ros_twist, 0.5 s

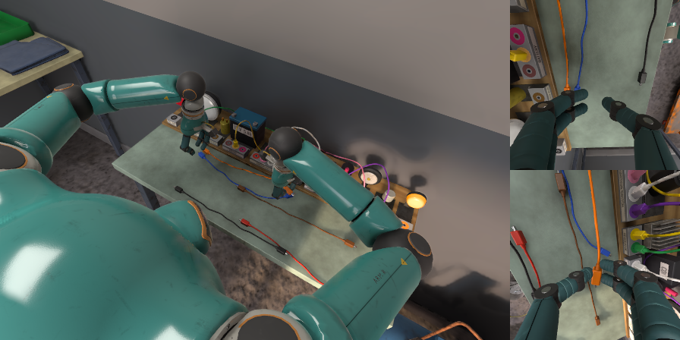R 464 -96 99, 25 -3 -97, 96 -14 25, 9, tips 0 -11 144, 12 15 146, -12 15 146. L 453 218 103, 1 9 -100, -99 11 0, 19, tips 0 19 146, 12 -18 147, -12 -18 147. Base. Camera 12 -221 729, 57 29 -77, 50 -86 5

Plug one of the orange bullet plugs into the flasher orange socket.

right_twist: {linear: {x: -0.056, y: -0.224, z: 0.008}, angular: {x: 0.30, y: -0.51, z: -0.39}}
right_gripper: {position: 0.000}
right_thumb: {thumb_x: 0.000, thumb_y: -0.003, thumb_z: 0.002}
right_index: {index_x: 0.000, index_y: 0.001, index_z: 0.003}
right_middle: {middle_x: 0.000, middle_y: 0.002, middle_z: 0.002}
left_twist: {linear: {x: 0.000, y: 0.000, z: 0.000}, angular: {x: 0.00, y: 0.00, z: 0.00}}
left_gripper: {position: 0.020}
left_thumb: {thumb_x: 0.000, thumb_y: 0.000, thumb_z: 0.000}
left_index: {index_x: 0.000, index_y: 0.000, index_z: 0.000}
left_middle: {middle_x: 0.000, middle_y: 0.000, middle_z: 0.000}
cmd_vel: {linear: {x: 0.000, y: 0.000}, angular: {z: 0.000}}
